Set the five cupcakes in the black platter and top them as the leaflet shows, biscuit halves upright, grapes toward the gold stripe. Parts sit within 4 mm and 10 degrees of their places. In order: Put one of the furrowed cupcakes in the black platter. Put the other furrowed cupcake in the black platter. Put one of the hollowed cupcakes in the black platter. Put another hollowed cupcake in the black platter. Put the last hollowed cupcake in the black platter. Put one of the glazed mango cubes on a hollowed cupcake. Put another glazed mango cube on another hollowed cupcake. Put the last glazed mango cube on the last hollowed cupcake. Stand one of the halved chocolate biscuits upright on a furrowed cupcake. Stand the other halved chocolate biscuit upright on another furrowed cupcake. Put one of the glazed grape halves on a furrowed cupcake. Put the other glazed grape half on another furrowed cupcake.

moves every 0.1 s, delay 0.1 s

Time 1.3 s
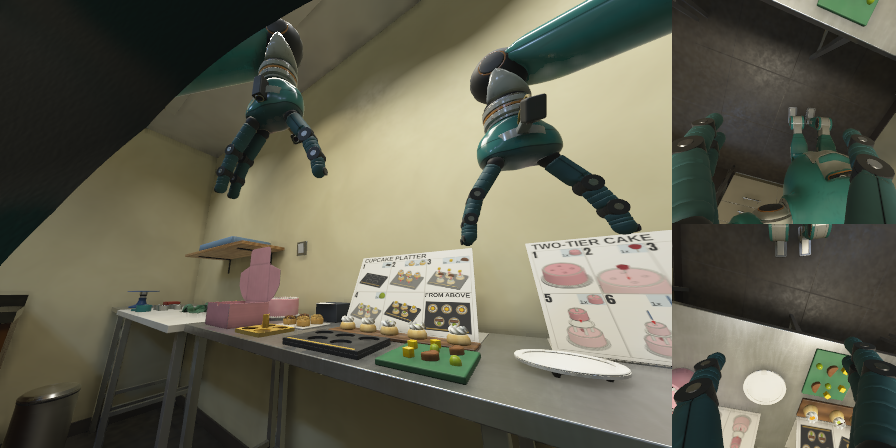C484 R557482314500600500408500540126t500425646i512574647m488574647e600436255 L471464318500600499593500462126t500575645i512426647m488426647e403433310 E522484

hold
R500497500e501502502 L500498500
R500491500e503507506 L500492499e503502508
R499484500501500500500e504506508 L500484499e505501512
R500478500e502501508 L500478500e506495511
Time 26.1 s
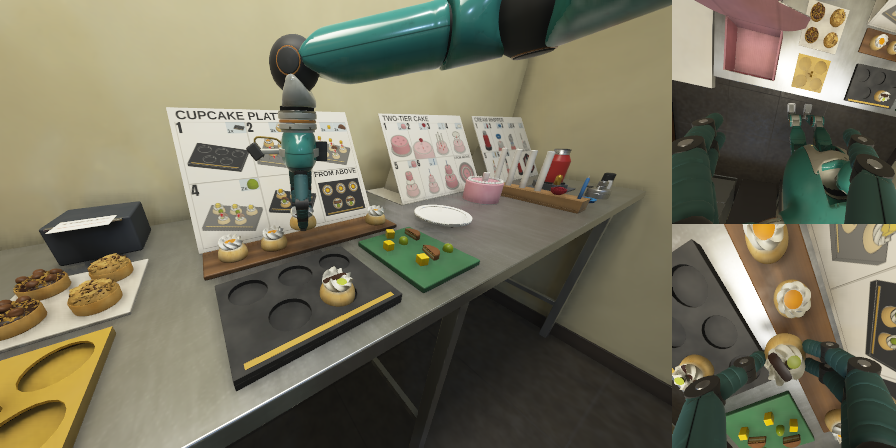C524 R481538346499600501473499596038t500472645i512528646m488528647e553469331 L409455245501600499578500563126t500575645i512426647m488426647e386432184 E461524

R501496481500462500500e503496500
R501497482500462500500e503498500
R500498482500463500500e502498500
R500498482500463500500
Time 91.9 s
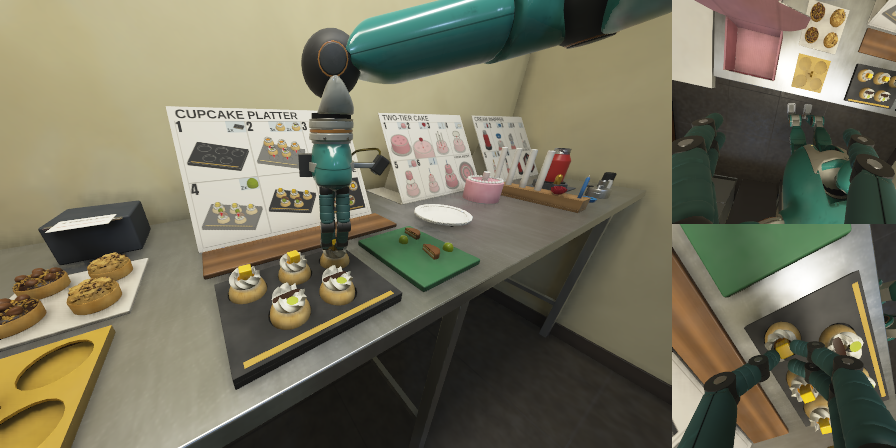C524 R494542332500600500513500401009t500487646i512515647m488511646e567467330 L409455245501600499578500563126t500575645i512426647m488426647e386431184 E461524

Rt500496500i500504500m500504500
Rt500496500i500505500m500505500
Rt500495500i500505500m500505501
Rt500496500i500503500m500505501
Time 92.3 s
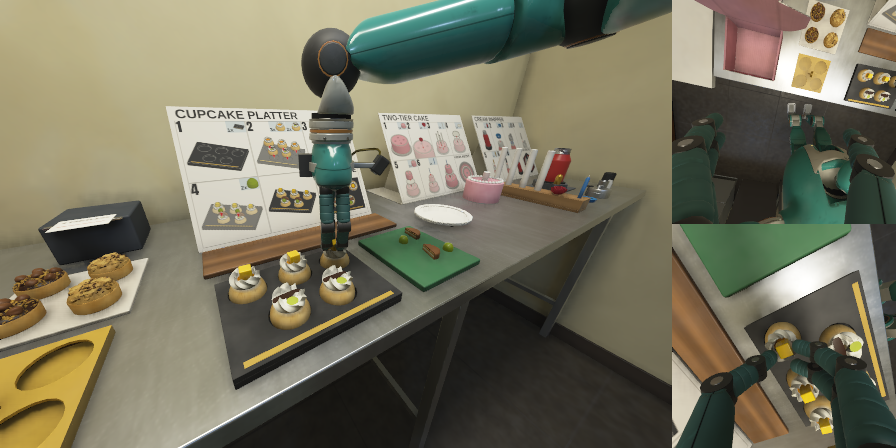C524 R494542332500600500513500401018t500483646i512519647m488516646e567467330 L409455245501600499578500563126t500575645i512426647m488426647e386431184 E461524

Ri500501500
hold
hold
hold
R500492500
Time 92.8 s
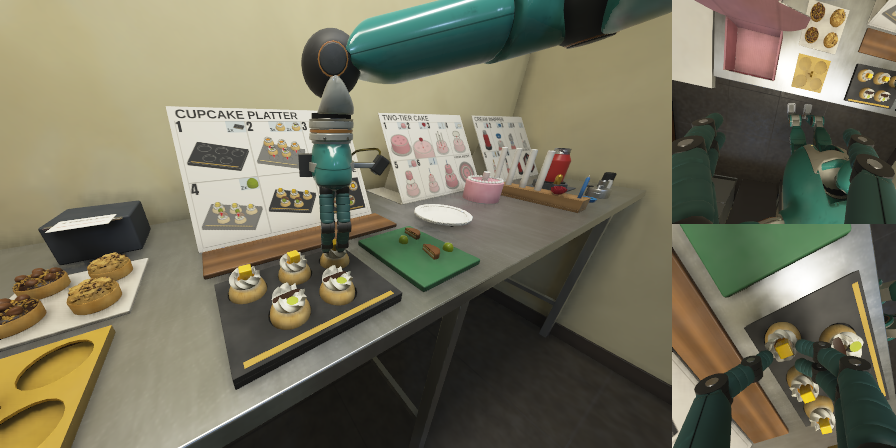C524 R494542332500600500513500401024t500479646i512521647m488520647e567467330 L409455245501600499578500563126t500575645i512426647m488426647e386431184 E461524

R500484501e500489499
R497485507
R494491514
R493500514
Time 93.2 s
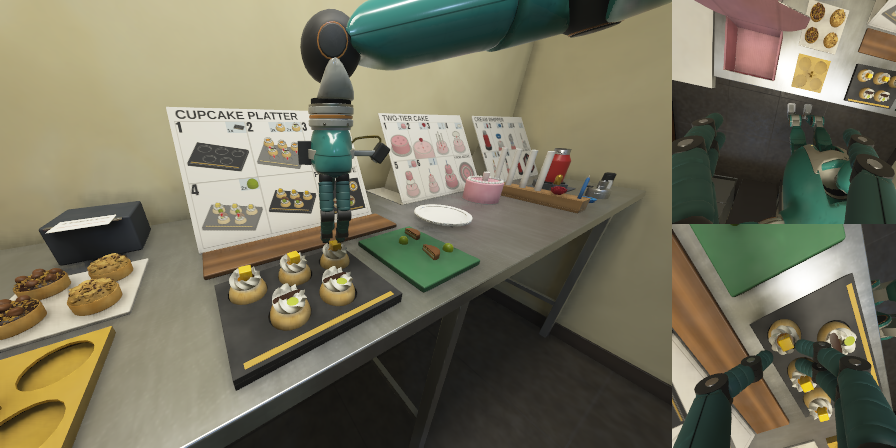C524 R493537334500600500513500401024t500479646i512521647m488520647e566464330 L409455245501600500578500563126t500575645i512426647m488426647e386432184 E461524

R494504512
R498504507
hold
R500500500
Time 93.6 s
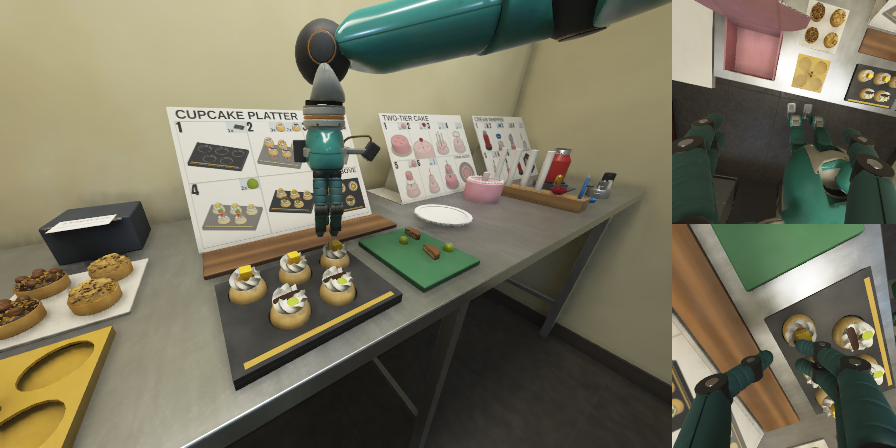C524 R492538338500600500513500401024t500479646i512521647m488520647e564465330 L409455245501600499578500563126t500575645i512426647m488426647e386431184 E461524

hold
hold
R500502500
R500503500
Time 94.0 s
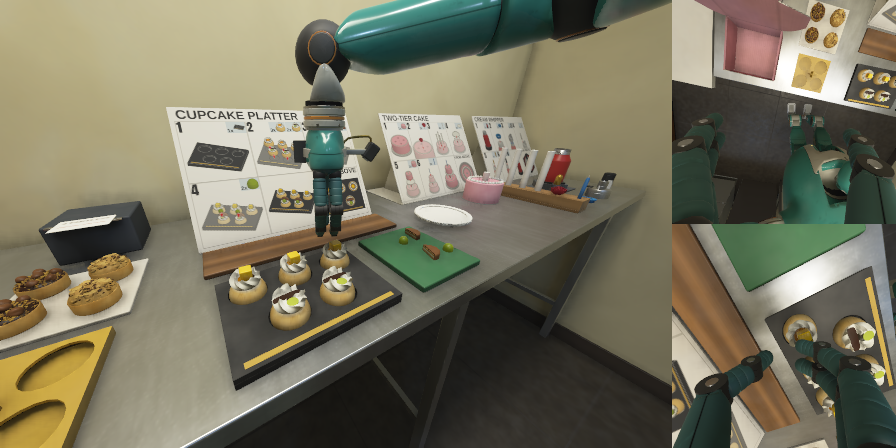C524 R492539338500600500513500401024t500479646i512521647m488520647e564465330 L409455245501600499578500563126t500575645i512426647m488426647e386431184 E461524

R500503500
R500502500
R500502500
R500502500
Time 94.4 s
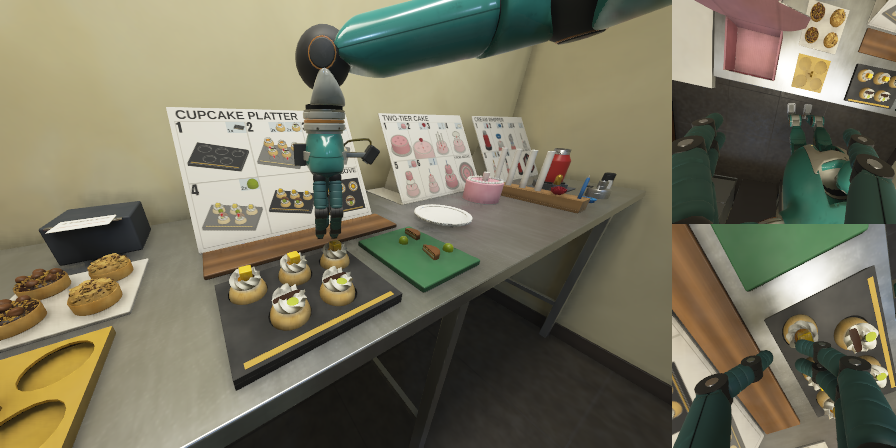C524 R492539338500600500513500401024t500479646i512521647m488520647e564466330 L409455245501600499578500563126t500575645i512426647m488426647e386431184 E461524

R500502500
R500502500
hold
hold
